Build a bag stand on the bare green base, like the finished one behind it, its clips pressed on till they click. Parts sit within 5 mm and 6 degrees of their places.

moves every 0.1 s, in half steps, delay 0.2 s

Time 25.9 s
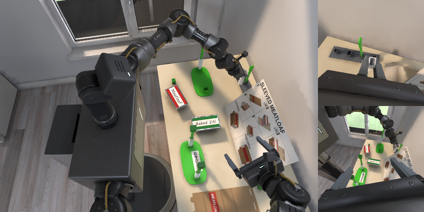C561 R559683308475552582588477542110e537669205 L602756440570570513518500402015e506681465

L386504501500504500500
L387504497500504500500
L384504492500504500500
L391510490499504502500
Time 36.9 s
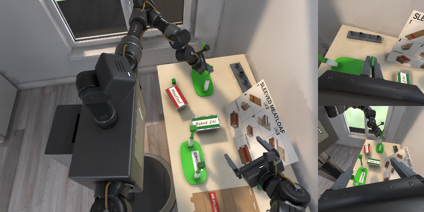C561 R559683307475552582588477542110e537669205 L558743438571570509512500401006e468675479

L500502500500500500540
hold
hold
hold
hold
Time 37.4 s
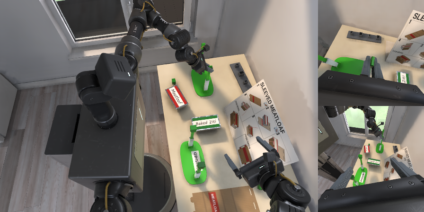C561 R559683307475552582588477542110e537669205 L558743438571570509512500401028e468675479

hold
L494488500
L484472497
L470452500499494502500
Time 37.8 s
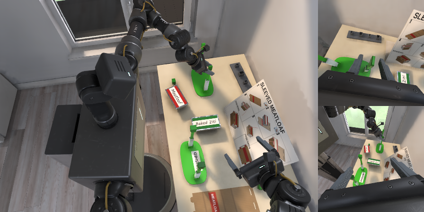C561 R560683307475552582588477542110e537669205 L557742438571570509512500401046e468675479

L461438508497482503500
L462442529494468504500
L474456557494460504500
L481486574496456505500
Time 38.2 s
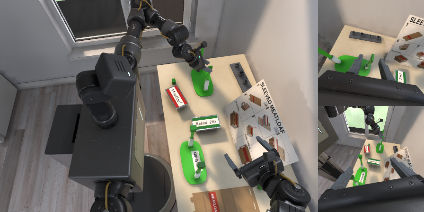C561 R559683307475552582588477542110e537669205 L551732440569571514522498402046e467673480

L478516575496456505500
L469540565494456506500
L461556552494456506500e522500497
L458562536496458505500e536500493
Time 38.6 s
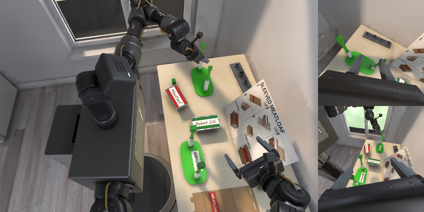C561 R560683307475552582588477542110e537669205 L546733453560574530549496413046e468672479

L457562526496460505500e547498493
L455568520494460506500e552492490
L454568518494458506500e567484485
L452566515494458504500e574482481
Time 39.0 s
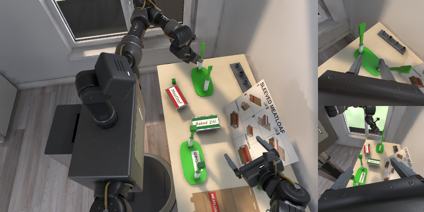C561 R559683307475552582588477542110e537669205 L538744459548577541569495428046e475672478

L449566514494458504500e573490479
L449566512494458504500e567504478
L449566506494458506500e563514477
L448566499494458506500e562522475
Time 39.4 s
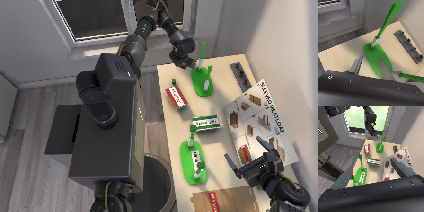C561 R560683307475552582588477542110e537669205 L529758462533580549587494451046e489670474

L445566494494458506500
L445558483494458506500
L446544467494458504500
L449536451494458504500e573524455
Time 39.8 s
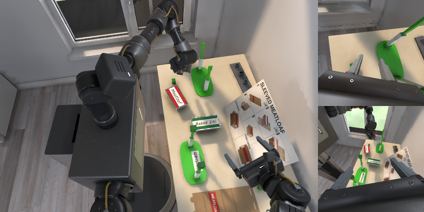C561 R559683307475552582588477542110e537669205 L517772461513584553598497482046e500675469

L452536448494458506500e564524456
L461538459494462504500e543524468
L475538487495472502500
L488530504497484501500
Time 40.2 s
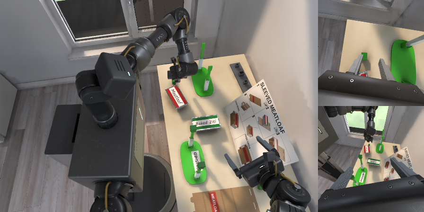C561 R560684307475552582588477542110e537669205 L508780452496586551600499509046e513681461

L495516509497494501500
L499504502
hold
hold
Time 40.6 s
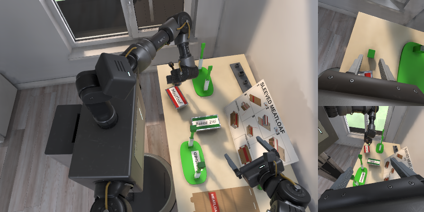C561 R559683308475552582588477542110e537669205 L506784453492587549599500517046e511682462

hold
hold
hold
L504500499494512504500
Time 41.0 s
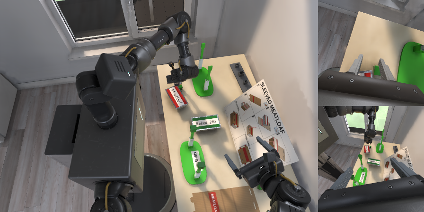C561 R560683307475552582588477542110e537669205 L506784452492587549599500516046e511682462

L510500495486526510500
L513500494481534512500
L510500495481536512500
L510502495482536511500
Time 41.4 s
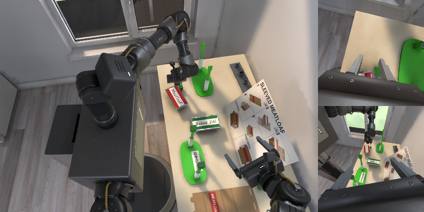C561 R560683307475552582588477542110e537669205 L508784452493589545600505505046e506680465

L512500496482536511500e443500529
L512500496481536512500e447500526
L510500495481536512500
L511500493481536512500e459498520
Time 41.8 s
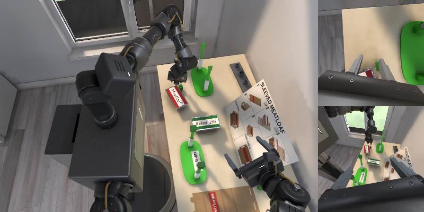C561 R560683307475552582588477542110e537669205 L510784451495594533596513476046e496680471

L508498494482536511500e461500514
L508498494481536512500e468500512
L508500494481536512500e478496509
L511500493481536512500
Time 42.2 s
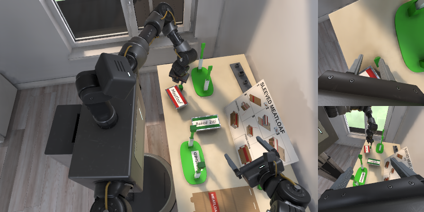C561 R560683307475552582588477542110e537669205 L512784450494597524588516455046e489679474

L510498495482536511500
L510498495481536512500
L508498494481536512500
L508498494481534512500
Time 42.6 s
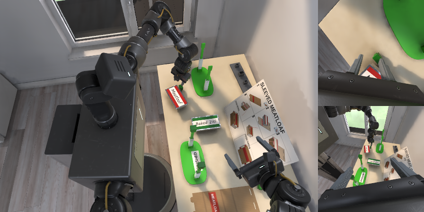C561 R560683307475552582588477542110e537669205 L514784449491599512572515432046e487678475

L508500496482534511500
L508500496482536511500
L506498494483536513500
L506496494483536513500
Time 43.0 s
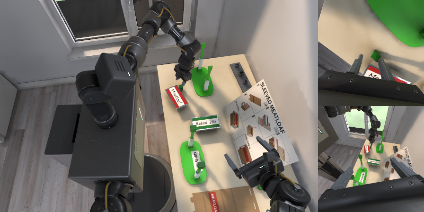C561 R560683307475552582588477542110e537669205 L516784448483599501549509413046e488678474

L508496494483534513500
L511498498486526510500
L514498496490518505500
L510498497
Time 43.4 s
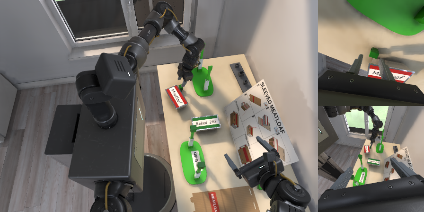C561 R560683307475552582588477542110e537669205 L517783447475597496530503405046e493678472

L504498499
L499500502500500500500
L500500500
hold
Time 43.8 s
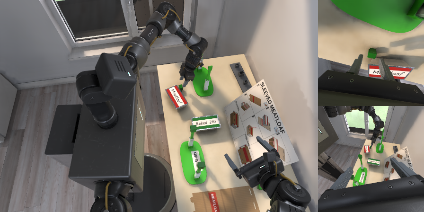C561 R560683307475552582588477542110e537669205 L519783447474596494524500403046e494678472

L498506499
L494520498
L489536496499500502500e515514493
L485552495e516518491
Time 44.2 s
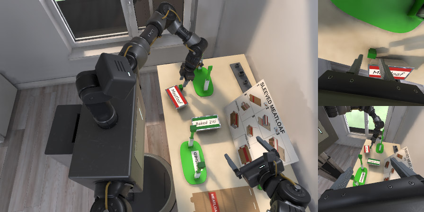C561 R560683307475552582588477542110e537669205 L518784446474596494524500403046e494679472

L485552495
L486542497
L492524497
hold
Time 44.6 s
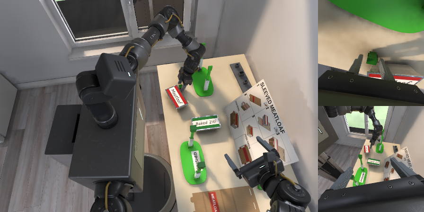C561 R560683307475552582588477542110e537669205 L516794446473596493524500403046e497683470

hold
hold
hold
L500500500
L500500500500500500460
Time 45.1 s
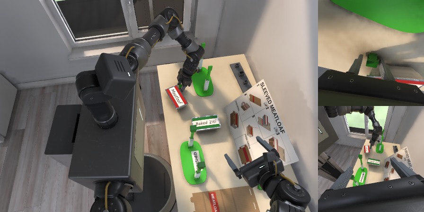C561 R560683307475552582588477542110e537669205 L515795445473596493524500403046e497684470

L500500500500500500460
L500500500500500500460
L500500500500500500469
hold
hold
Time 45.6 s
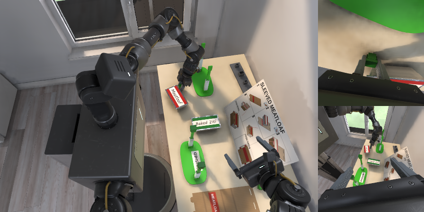C561 R559683307475552582588477542110e537669205 L515795445473596493524500403028e497684470

L504490501
L511470504
L521446507500494500500
L526426509500484500500
L528414503501474503500
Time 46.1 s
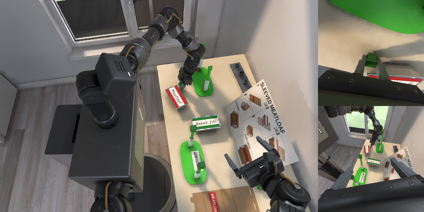C561 R560683307475552582588477542110e537669205 L517790446474596493525500403028e496681471

L525412494499466502500
L520416484499460502500
L516418478500458500500
L514418477500458500500e475470511
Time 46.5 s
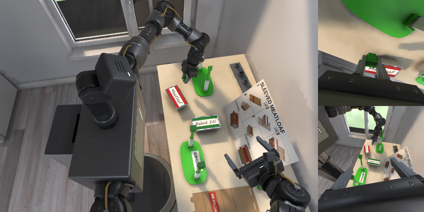C561 R560683307475552582588477542110e537669205 L523773446475596487545500411028e491675473

L517416482500458500500
L521418495499458502500
Re498500499 L527422514499458502500e484470505
L532428530499458502500e484466505
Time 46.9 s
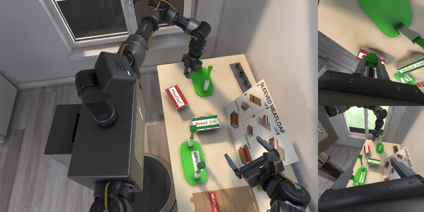C561 R559683307475552582588477542110e537668205 L527755443481596480572500430028e486669475

L536434542500458500500e489466501
L536440550500458500500e494468498
L536446555502458501500e499462496
L538450562502458501500e502462494
